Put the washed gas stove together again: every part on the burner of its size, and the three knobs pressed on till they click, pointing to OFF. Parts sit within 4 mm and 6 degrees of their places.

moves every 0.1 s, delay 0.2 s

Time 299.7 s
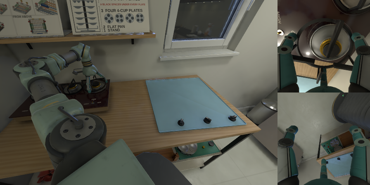C540 R612565218500600500437500577142t500418647i571541647m429541647e617531152 L417611403500600499418501558142t500585645i572459645m427459645e401551335 E550540

hold
hold
hold
Lt500473506i465523506m534518507
hold
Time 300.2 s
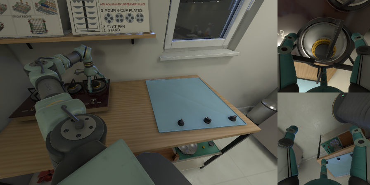C540 R612565218500600500437500577142t500418647i571541647m429541647e617531152 L416614408500600500418500557142t500585645i572459645m427459645e404552338 E550540

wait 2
L500499498
L500500498501501500500
L500502497
L500503498
L500505498
L500508498
L500511498
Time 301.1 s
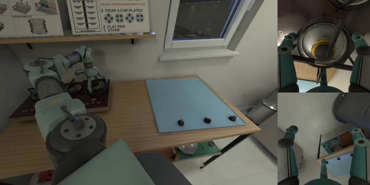C540 R612565218500600500437500577142t500418647i571541647m429541647e617531152 L416615408500600500419500558142t500585645i572459645m427458645e404552338 E550540

L500513498
L500509498
hold
Lm533519507
hold
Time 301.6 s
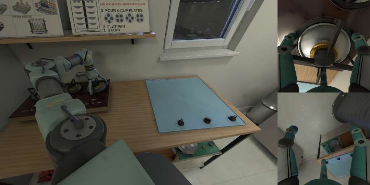C540 R612565218500600500437500577142t500418647i571541647m429541647e617531152 L416620408500600500419500558142t500585645i572459645m427458645e404553338 E550540

hold
L500499499t500480506i474517507m524514507
Lt500493502i491506503m508505503
Lt500501500i501500500m499500500
Lt500502500i502499500m498499499
Lt500503499i502499499m497498498
Lt500503498i503498498m497498497
Li503498497m496497496
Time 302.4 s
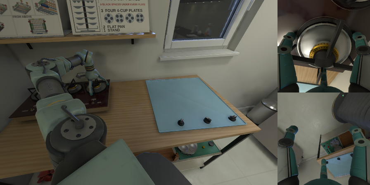C540 R612565218500600500437500577142t500418647i571541647m429541647e617531152 L416620408500600500419500558142t500588644i575458645m425457644e404553338 E550540

Lt500501499m498498499
Lt500502498i503498497m497498498
L500493498t500505496i505496496m496497497
L500486498t500504498i503497498m498499499
L500478498t500507496i506496496m495497496e499501500
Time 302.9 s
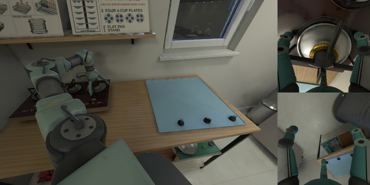C540 R612565218500600500437500577142t500418647i571541647m429541647e617531152 L416621408500600501419500558142t500591641i579455641m421454641e404553338 E550540

L500473499t500503498i503498498m497498498
L500472499t500510491i510495492m490494492
L499474499m492495494
L499480498
L499486498
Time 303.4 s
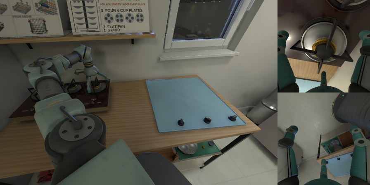C540 R612565218500600500437500577142t500418647i571541647m429541647e617531152 L417613408500600501419500558142t500601634i587450635m413450635e404553338 E550540

L500491498i501499499
hold
hold
L500498499
hold
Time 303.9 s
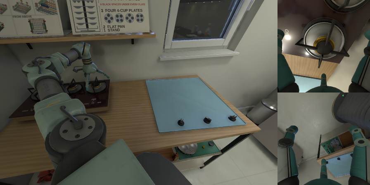C540 R612565218500600500437500577142t500418647i571541647m429541647e617531152 L416609408500600501419500558142t500605630i590448632m409447632e404552338 E550540

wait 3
L500498498
L501498495
L502498492500501500500
L503498485500502500500
L505498479500503500500
L508498475500505500500
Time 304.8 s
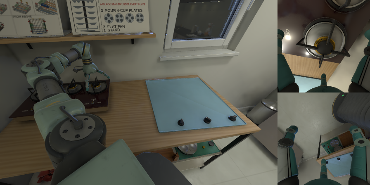C540 R612565218500600500437500577142t500418647i571541647m429541647e617531152 L417609407500600501419500558142t500605630i590448632m409447632e403552337 E550540

L511497472500506500500
L513497472500508500500
L515497473500509500500
L517496474500510500500
L518494475500511500500e492499490
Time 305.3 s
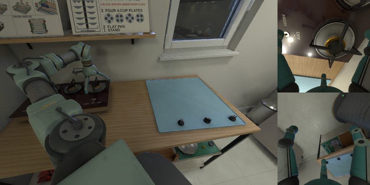C540 R612565218500600500437500577142t500418647i571541647m429541647e617531152 L420608398500600501423499564142t500605630i590448632m409447632e398550331 E550540

L519489475500512500500e493500491
L522486475500513500500
L529483472500513499500
L538483468499514499500
L552486462499515500500
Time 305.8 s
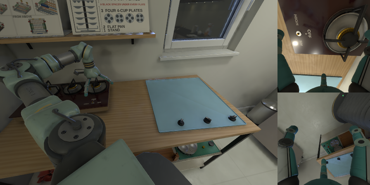C540 R612565218500600500437500577142t500418647i571541647m429541647e617531152 L427606389500600501434499575142t500605630i590448632m409447632e394549327 E550540

L564490457499516500500
L574496456500516500500e515506520
L580500456500516500500t500496504i496502503m503502502e522511529
L583504458500516500500t500488510i489506509m510506508
L585507460500517500500
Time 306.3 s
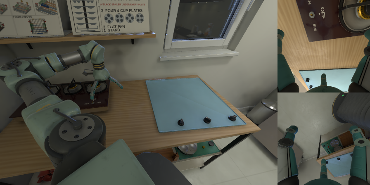C540 R612565218500600500437500577142t500418647i571541647m429541647e617531153 L448602375499600501449499586142t500605630i590448632m409447632e395548328 E550540

L586509462499517499500t500487509m509505506
L587510464499517499500t500488508i490506507m509505506
L588511466499517499500t500489506i487508506m512507507
L588511467500517500500t500491504i487507505
L589511468500517500500t500492502i490506503m509505504
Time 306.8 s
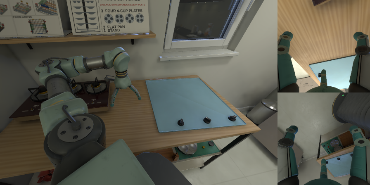C540 R612565218500600500437500577142t500418647i571541647m429541647e617531152 L480605361499600501469499595142t500587644i577455643m421455641e410554344 E550540

L589511469500516499500i491505501m508504502
L589511470500516499500t500496500i489506500m512507501e595514531
L589511470500515499500t500496500i490506500m511507500e599514522
L589511471500515500500t500492500i490506500m510506500e601512514
L589510471500514500500t500490500i490506500m510506500e600511506
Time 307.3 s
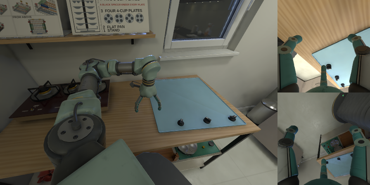C540 R612565218500600500437500577142t500418647i571541647m429541647e616531152 L514610350500600500490500600129t500577647i559466647m437464647e442561360 E550540

L589511471500513500500t500490500i490506500m510506500e598509498
L589512471500512499500t500492500i490506500m510506500
L589511470500511499500t500492500i490506500m510506500
L588511470500511499500t500492500i490506500m510506500
L587511469500510499500t500491500i490506500m510506500
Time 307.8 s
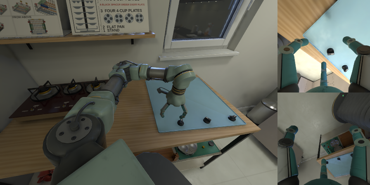C540 R612565218500600500437500577142t500418647i571541647m429541647e616531152 L547615339499600500508500600098t500564647i545474647m452473647e478565363 E550540

L587511469500509499500t500490500i490506500m510506500
L586511467500507499500t500490500i496502500m511506500
L585511467500506499500t500491500i495503500m505502500
L577510468t500489500m505502500
L566508472501503499500t500488500i497502500
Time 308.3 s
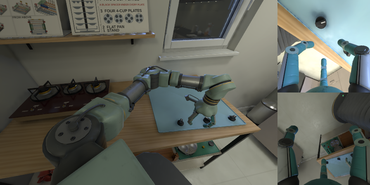C540 R611565217500600500437500577142t500418647i571541647m429541647e616531152 L580619328499600500520501598068t500549647i533481647m467481647e511566352 E550540

L547505479t500498499i497502499m504502499
L530503487t500491498i487508496m514508496
L514501493t500497499i498501499m502502499
Lt500488498i489506497m511507497
Lt500499501i506496502m493497502
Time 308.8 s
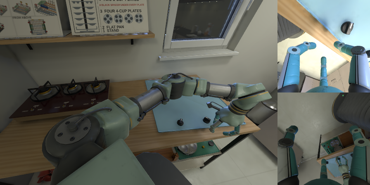C539 R611565218500600500437500577142t500418647i571541647m429541647e615531153 L602623319499600500523500597047t500537646i525486645m475485645e532565336 E550540

hold
Lm492495502
hold
hold
hold
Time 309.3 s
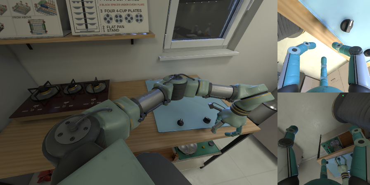C540 R611565218500600500437500577142t500418647i571541647m429541647e616531152 L603623318500600500523500597051t500534647i529483646m471483646e534566334 E550540

L498499501
L497499502
hold
hold
hold
hold
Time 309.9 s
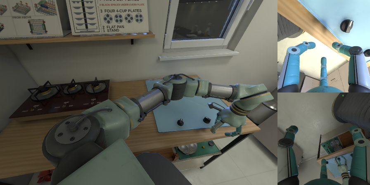C540 R611565218500600500437500577142t500418647i571541647m429541647e616531152 L603623319500600500523500597053t500534647i529483647m470483646e534566334 E550540

B504497502
B511492506
B522484511
B532477516
B541471520
B547467523
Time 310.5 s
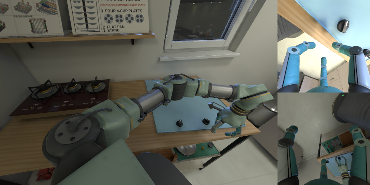C539 R612565218500600500437500577142t500418647i571541647m429541647e616531152 L604622319500600500523500597053t500534647i529483647m470483646e535566334 E551540

B552464525
B554463526
B554463526
B551465525
B546467523
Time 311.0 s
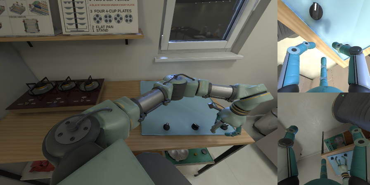C539 R611565218500600500437500577142t500418647i571541647m429541647e611531151 L603623319499600500523500597053t500534647i529483647m470483646e531566334 E550540

B539472520
B531478516
B522485511
B512492506
hold
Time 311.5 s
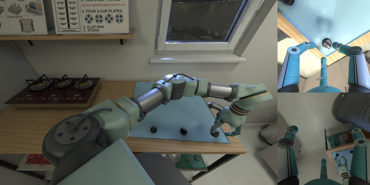C540 R610566218499600500437500577142t500418647i571541647m429541647e612531152 L602623319499600500523500597053t500534647i529483647m470483646e531566335 E550540

hold
hold
hold
hold
hold
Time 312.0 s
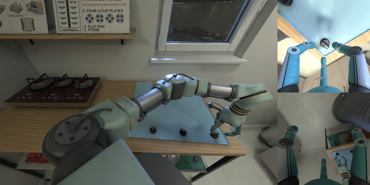C540 R611565217500600500437500577142t500418647i571541647m429541647e616531152 L603622319500600500523500597053t500534647i529483647m470483646e534566335 E550540

hold
hold
hold
hold
hold
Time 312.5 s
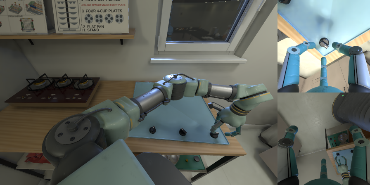C540 R611565218500600500437500577142t500418647i571541647m429541647e615531152 L603623319500600500523500597053t500534647i529483647m470483646e534566334 E550540

hold
L499503500
L498509500
L498519500
L498527501
